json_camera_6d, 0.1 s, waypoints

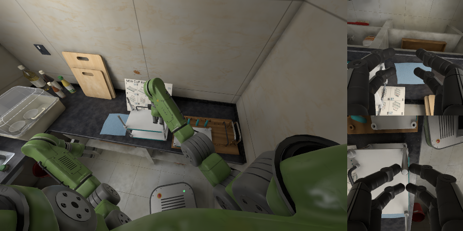R -84 28 710, 0 59 81, -11 80 -59, 12, tips 18 -14 147, 18 14 147, -18 8 144, -18 -8 145. L -487 211 665, 2 38 92, -99 -9 6, 32, tips 18 24 147, 18 -24 147, -18 -23 147, -18 24 146. Base. Camera 895, 0 -58 -81
{"right": {"position": [-0.084, 0.028, 0.710], "rotation": [0.994, 0.089, -0.061, -0.107, 0.803, -0.586], "gripper": 0.012, "thumb": [0.018, -0.014, 0.147], "index": [0.018, 0.014, 0.147], "middle": [-0.018, 0.008, 0.144], "ring": [-0.018, -0.008, 0.145]}, "left": {"position": [-0.487, 0.211, 0.665], "rotation": [-0.103, 0.919, -0.380, -0.994, -0.089, 0.056], "gripper": 0.032, "thumb": [0.018, 0.024, 0.147], "index": [0.018, -0.024, 0.147], "middle": [-0.018, -0.023, 0.147], "ring": [-0.018, 0.024, 0.146]}, "base": [0.000, 0.000, 0.000]}

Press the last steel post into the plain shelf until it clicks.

{"right": {"position": [-0.083, 0.028, 0.709], "rotation": [0.994, 0.093, -0.057, -0.108, 0.809, -0.577], "gripper": 0.017, "thumb": [0.018, -0.016, 0.147], "index": [0.018, 0.017, 0.147], "middle": [-0.018, 0.014, 0.145], "ring": [-0.018, -0.014, 0.146]}, "left": {"position": [-0.487, 0.210, 0.665], "rotation": [-0.100, 0.918, -0.383, -0.995, -0.085, 0.057], "gripper": 0.031, "thumb": [0.018, 0.024, 0.147], "index": [0.018, -0.024, 0.147], "middle": [-0.018, -0.023, 0.146], "ring": [-0.018, 0.022, 0.146]}, "base": [0.000, 0.000, 0.000]}
